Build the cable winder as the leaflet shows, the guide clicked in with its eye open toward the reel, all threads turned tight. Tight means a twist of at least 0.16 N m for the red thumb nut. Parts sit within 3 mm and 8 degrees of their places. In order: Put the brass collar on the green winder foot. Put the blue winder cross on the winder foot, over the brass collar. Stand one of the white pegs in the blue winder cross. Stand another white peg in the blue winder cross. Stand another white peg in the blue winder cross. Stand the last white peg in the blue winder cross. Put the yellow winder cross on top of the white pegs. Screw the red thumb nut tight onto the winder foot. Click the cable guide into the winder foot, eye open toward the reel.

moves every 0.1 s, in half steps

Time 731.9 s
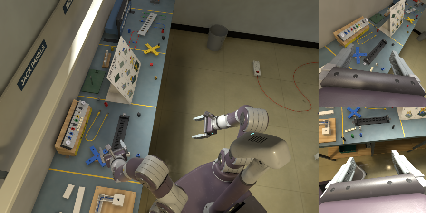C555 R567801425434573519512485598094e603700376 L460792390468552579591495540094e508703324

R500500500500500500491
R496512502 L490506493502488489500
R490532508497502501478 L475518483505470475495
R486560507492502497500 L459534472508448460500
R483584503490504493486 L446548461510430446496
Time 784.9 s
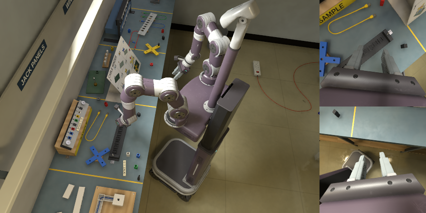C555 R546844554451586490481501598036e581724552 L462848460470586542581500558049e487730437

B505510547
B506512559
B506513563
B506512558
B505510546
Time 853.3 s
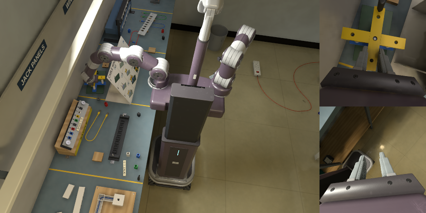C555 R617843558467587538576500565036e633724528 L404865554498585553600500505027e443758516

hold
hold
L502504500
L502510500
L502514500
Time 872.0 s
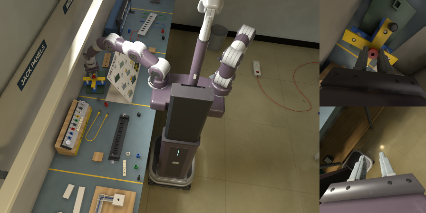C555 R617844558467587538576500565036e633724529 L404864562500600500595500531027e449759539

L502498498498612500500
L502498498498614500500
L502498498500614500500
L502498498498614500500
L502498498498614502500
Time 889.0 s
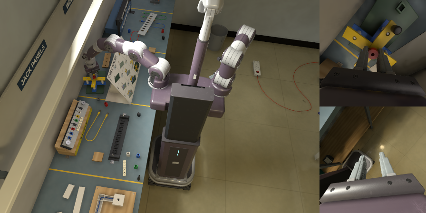C555 R617843558467587538576500565036e633724529 L404865562500600500586500550025e450761539

L502498498500592500500
L502498498500612500500
L502498498498614500500
L502498498498614502500
L502498498500614500500
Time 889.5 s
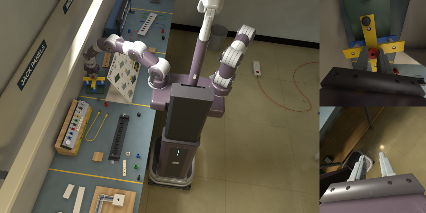C555 R617843558467587538576500565036e633724529 L404865562500600500596500471025e450761539

L502498498500614500500
L502498498498614502500
L502498498498614502500
L502498498498614500500
L502498498500614500500
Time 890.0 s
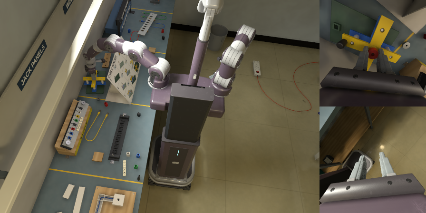C555 R617844558467587538576500565036e633724529 L404865562500600500515500401025e450761539

L502498498500614500500
L502498498498614500500
L502498498498614502500
L502498498500614502500
L502498498498614500500
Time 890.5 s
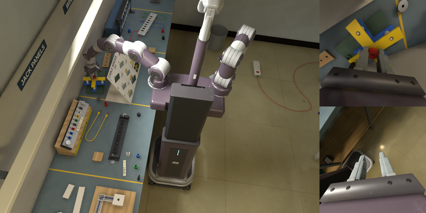C555 R617843558467587538576500565036e633724529 L404865562500600500424500435025e450761539

L501498496498614500500
L501498496498614500500
L501498496498614502500
L501498496498614502500
L501498496498616502500
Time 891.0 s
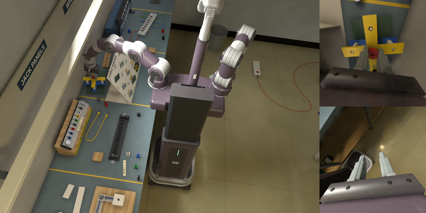C555 R617844558467587538576501565036e633724529 L404865562501600500405500531025e450761539

L501498496498608502512
L501498496498568502500
L502498498
L500498500500504502500
L500498500500492500500
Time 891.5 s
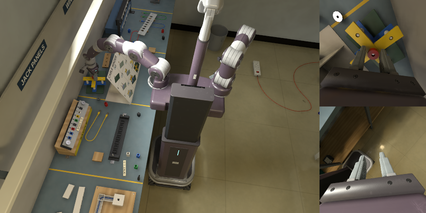C555 R617843558467587538576500565036e633724529 L404865561500600500433500574037e450761539

L502498500500454500500
L502498498500414500500
L502498498502392500500
L502496498502386500500
L502496500500386500500
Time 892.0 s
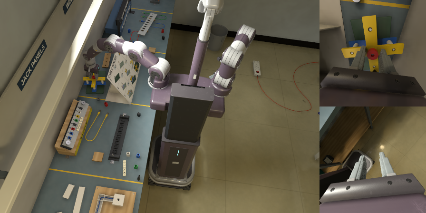C555 R617843558467587538576500565036e633724529 L404865561500600500401500512037e450761539

L502498500500386500500
L502498500500386500500
L502498498502386500500
L502498498502386500500
L502498498500386500500
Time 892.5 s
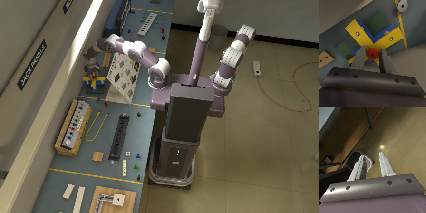C555 R617843558467587538576500565036e633724529 L404865561500600500438500421037e450761539

L502498498500386500500
L502496500502386500500
L502498500502386500500
L502498498500386500500
L502498498500386500500
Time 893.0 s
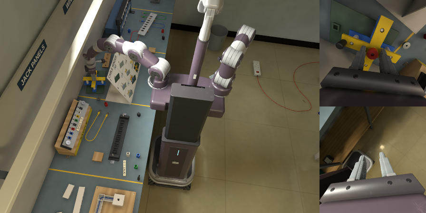C555 R617843558467587538576500565036e633724529 L404865561500600500535499406037e450761539

L502496500500386502500
L502498500502386502500
L502498498502386500500
L502498498502386500500
L502496498500386500500
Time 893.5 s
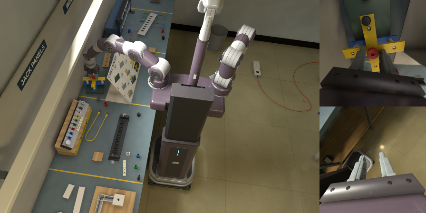C555 R617843558467587538576500565036e633724529 L404865561500600500598500481037e450761539

L502498500500386500500
L502498500500394500500
L502498500500432502500
L502496498500472502500
hold
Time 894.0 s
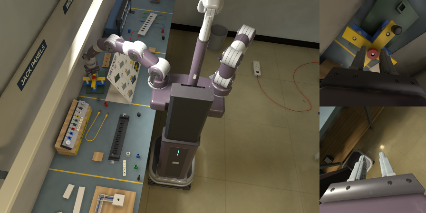C555 R617843558467587538576500565036e633724529 L404865562500600499587501550037e450761539

L502498498500502500474
hold
hold
hold
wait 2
L500498500500544500500
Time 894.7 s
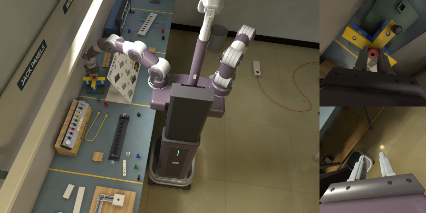C555 R617843558467587538576500565036e633724529 L404865561500600499587500550027e450761539

L500498500500590500500
L502498500500612500500
L502498500500614500500
L502498500500614500500
L502498500498614500500
